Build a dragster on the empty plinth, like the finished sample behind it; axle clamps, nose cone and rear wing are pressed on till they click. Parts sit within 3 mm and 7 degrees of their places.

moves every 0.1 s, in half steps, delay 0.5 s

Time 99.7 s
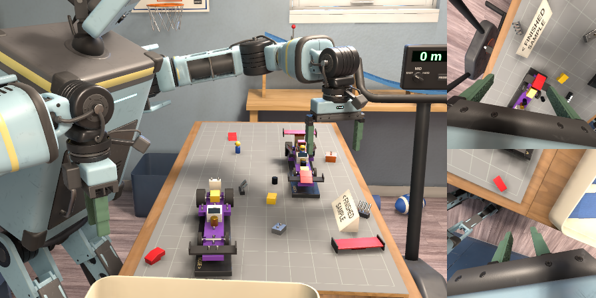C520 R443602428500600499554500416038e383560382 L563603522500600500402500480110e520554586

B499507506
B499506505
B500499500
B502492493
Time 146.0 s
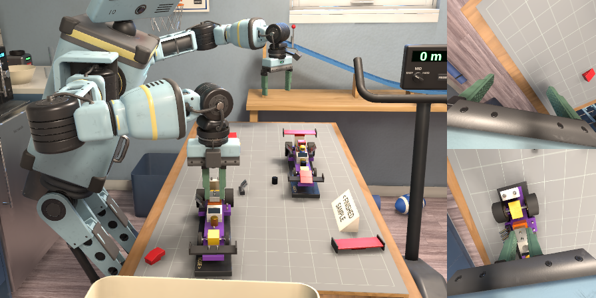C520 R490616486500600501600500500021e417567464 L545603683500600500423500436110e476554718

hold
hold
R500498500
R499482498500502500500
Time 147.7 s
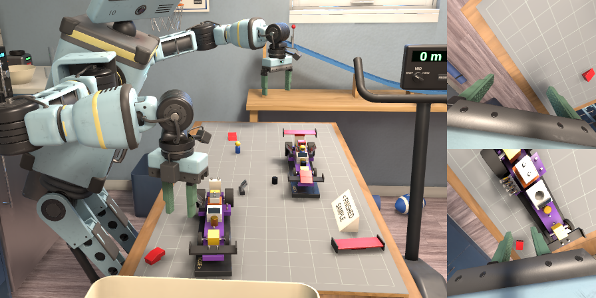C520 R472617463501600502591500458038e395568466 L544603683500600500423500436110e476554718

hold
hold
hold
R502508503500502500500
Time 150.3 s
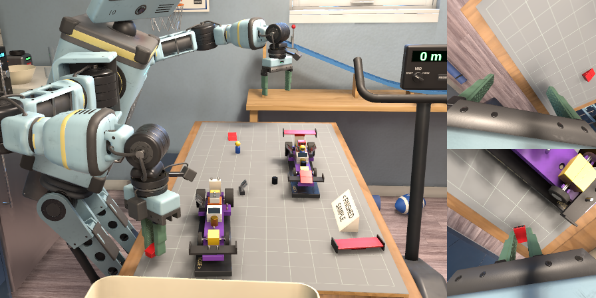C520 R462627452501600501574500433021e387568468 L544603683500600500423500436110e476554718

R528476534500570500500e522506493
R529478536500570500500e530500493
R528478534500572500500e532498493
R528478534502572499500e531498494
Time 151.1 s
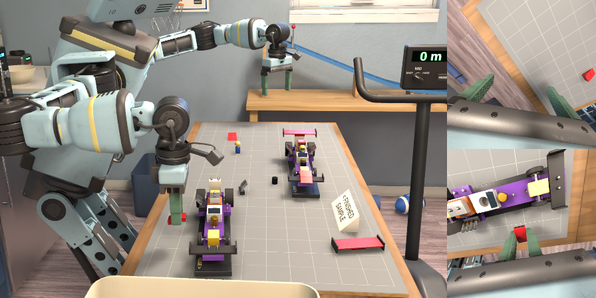C520 R473618464500600500494500400021e395569466 L544603683500600500423500436110e476554718

R529484536502572499500
R528488534502572499500
R528490534500572500500
R528490534501570502500
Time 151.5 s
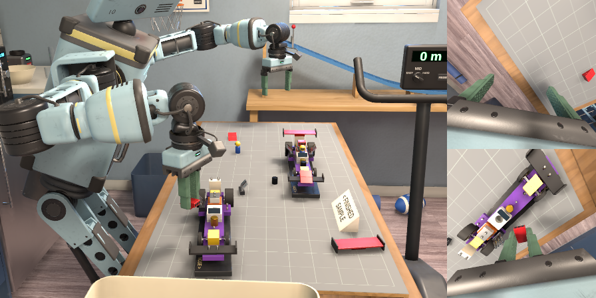C520 R479613471500600500444500417021e402568465 L544603683500600500423500436110e476554718

R524492529500560500500
R520498523500548500500
R511510514500530500500
R505520506502516499500
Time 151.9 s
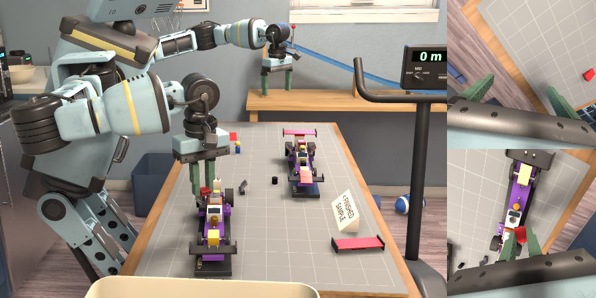C520 R485609479500600501410500457021e410567464 L544603683500600500423500436110e476554718

R501516502
hold
hold
R500504500
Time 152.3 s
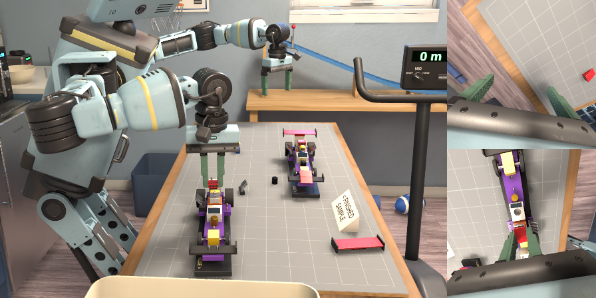C520 R490608485499600501400500496021e417567464 L545603683500600500423500436110e476554718

R502508499
R499510498498500501500
R499510498
R500508500
R500506500
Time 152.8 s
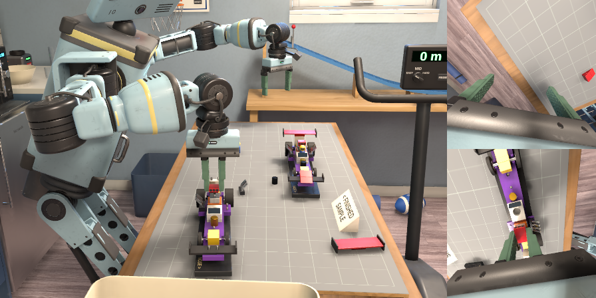C520 R490611485500600501400500501021e417567464 L544603683500600500423500436110e476554718

R500506500
hold
R500504500
hold
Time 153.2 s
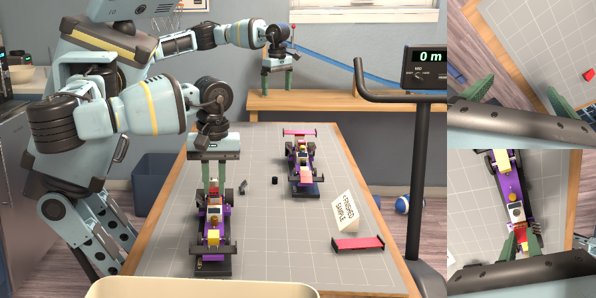C520 R490613485500600501400500501021e417567464 L544603683500600500423500436110e476554718

hold
R500504500500500500510
hold
hold
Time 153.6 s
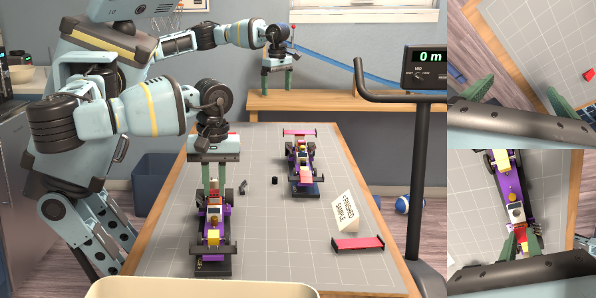C520 R490614485500600501400500501021e417567464 L544603683500600500423500436110e476554718

hold
R500490500
R501472502500498500500
R505466506500492500514
R508476517500480500500
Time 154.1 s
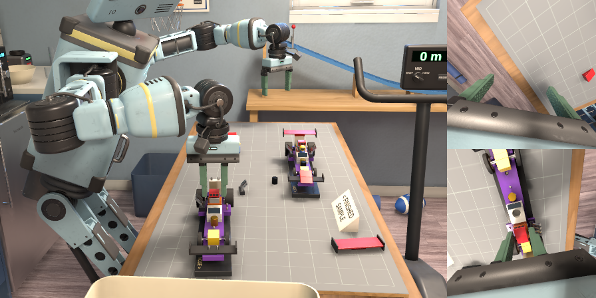C520 R490614485500600501400500501031e417567464 L545603683500600500423500436110e476554718

R514488532500464500500
R519496546500448500500
R524502555500438500500
R526504561500432500500
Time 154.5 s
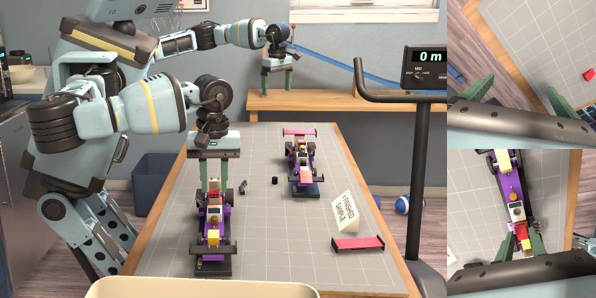C520 R490610485500600500400500499031e417567464 L544603683500600500423500436110e476554718

R525504564500430500500
R527504562500430500500
R526508561500430500500e554496512
R526516561500430500500e551494514
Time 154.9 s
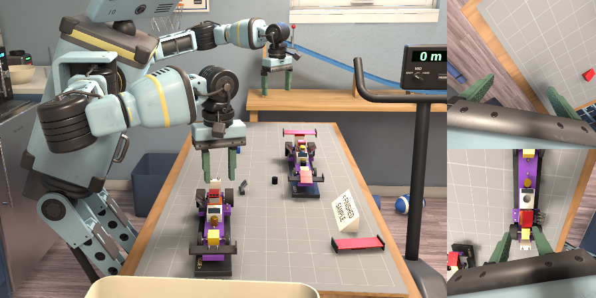C520 R493608493500600500405500469045e423567464 L544603683500600500423500436110e476554718

R524522559500432500500
R523530560501432502500
R523532558503436500500
R522532553502440499500
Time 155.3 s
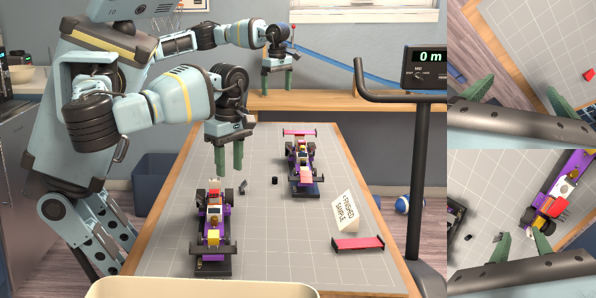C520 R499609506500600500433500426045e433567466 L544603683500600500423500436110e476554718

R518530544500450500500
R512528529500466500500
R506522515500482500500
hold
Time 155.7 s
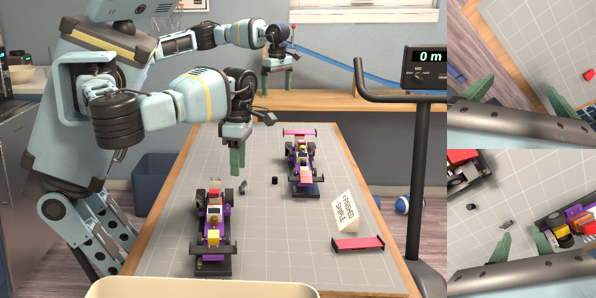C520 R504614519499600500478500402045e445567470 L544603683500600500423500436110e476554718

hold
hold
hold
R500506500
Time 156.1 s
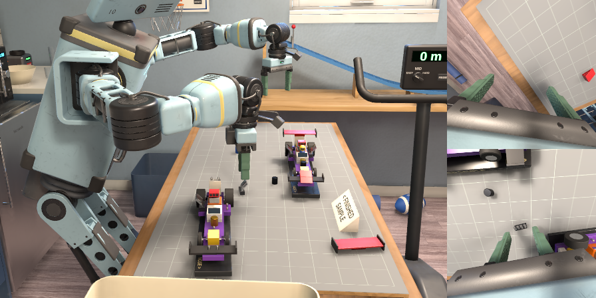C520 R508621527499600500510500401045e453569473 L545603683500600500423500436110e476554718

R501514502500500497500
R501522502
R500526500
R500522500
R500516500
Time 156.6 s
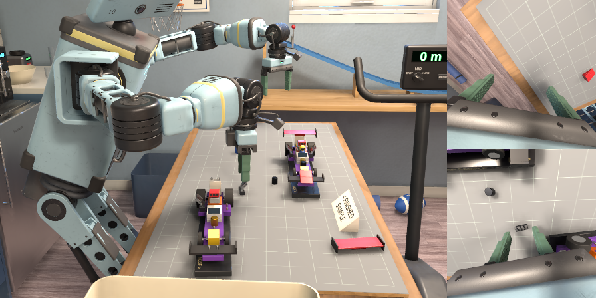C520 R508621527499600500511500401045e454570474 L544603683500600500423500436110e476554718

R500508500
R500504500
hold
R500500500500500500494
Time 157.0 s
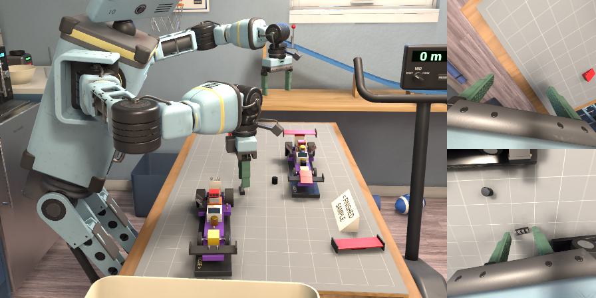C520 R508626527500600500511500401045e453571474 L544603683500600500423500436110e476554718

R500500500
R500500500500500500494
hold
R500500500500500500494
hold
